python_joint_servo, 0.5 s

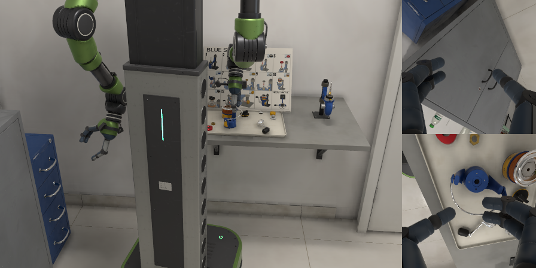R joints -17 -17 94 6 -111 11, 271 -156 853, 9 0 -100, 99 11 9, 36, tips 0 -27 129, 12 26 130, -12 26 130. L joints -16 -46 81 5 -67 85, -82 341 784, -23 66 -72, -54 -70 -47, 72, tips 0 45 145, 12 -44 146, -12 -44 146. Torso joints 824. Base. Camera -1352 -449 1567, 86 23 -45, 26 -97 0
right.servo_j([-0.293, -0.292, 1.632, 0.101, -1.944, 0.194])
right.gripper.move(0.036)
right.move_thumb(0.000, -0.027, 0.129)
right.move_index(0.012, 0.026, 0.130)
right.move_middle(-0.012, 0.026, 0.130)
left.servo_j([-0.280, -0.802, 1.419, 0.095, -1.164, 1.489])
left.gripper.move(0.072)
left.move_thumb(0.000, 0.045, 0.145)
left.move_index(0.012, -0.044, 0.146)
left.move_middle(-0.012, -0.044, 0.146)
torso.move(0.824)
base.move(0.000, 0.000, 0.000)

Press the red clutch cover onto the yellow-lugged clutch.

right.servo_j([-0.583, -0.148, 1.336, 0.467, -1.778, 0.662])
right.move_middle(-0.012, 0.025, 0.130)
left.servo_j([-0.278, -0.802, 1.419, 0.093, -1.164, 1.488])
left.gripper.move(0.073)
left.move_thumb(0.000, 0.046, 0.145)
left.move_index(0.012, -0.045, 0.146)
